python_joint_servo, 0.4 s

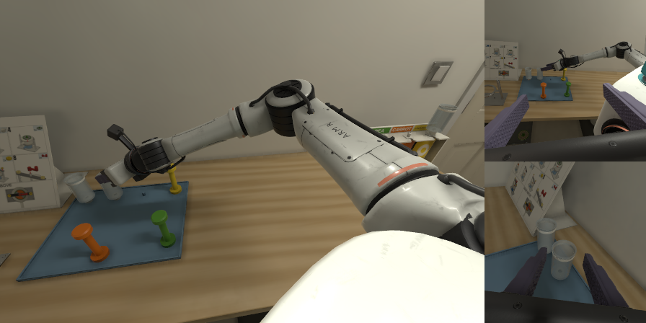R joints 97 28 -116 82 -146 28 79, 735 -88 999, 81 31 -50, 36 -93 1, 63. L joints 121 128 -36 130 -18 87 12, 150 273 1325, 68 -65 -34, -61 -76 25, 128. Torso joints 385. Base. Head -43 36. Camera 134 -60 1370, 59 -55 -59, -68 -73 0
right.servo_j([1.691, 0.489, -2.024, 1.424, -2.549, 0.485, 1.372])
right.gripper.move(0.063)
left.servo_j([2.111, 2.231, -0.624, 2.266, -0.316, 1.515, 0.208])
left.gripper.move(0.128)
torso.move(0.385)
base.move(0.000, 0.000, 0.000)
head.move(-0.752, 0.627)

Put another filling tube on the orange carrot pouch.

right.servo_j([1.675, 0.481, -2.016, 1.402, -2.546, 0.472, 1.359])
left.servo_j([2.110, 2.230, -0.624, 2.265, -0.316, 1.515, 0.208])
